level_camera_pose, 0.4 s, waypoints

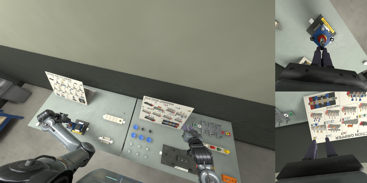R 342 678 57, 18 71 68, -97 1 26, 30. L -597 821 118, 0 100 0, -94 0 -34, 9. Base. Head 15 64. Camera 992, 0 90 44, 100 0 0
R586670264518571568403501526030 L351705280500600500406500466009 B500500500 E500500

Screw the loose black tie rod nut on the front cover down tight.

L353705279500600501418500557006
